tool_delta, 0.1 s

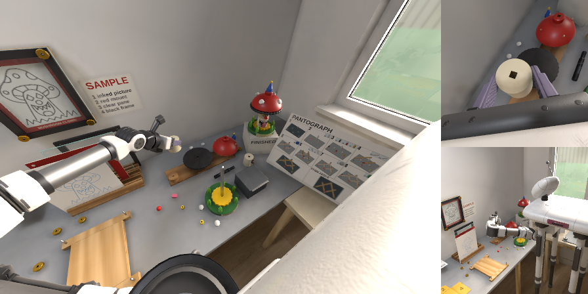R -218 431 507, 25 64 72, 94 1 -34, 57. Base. Head -31 43. Camera 1416, 0 68 74, 100 0 0

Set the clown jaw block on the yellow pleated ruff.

R505518489484500514490 B500500500 E500500
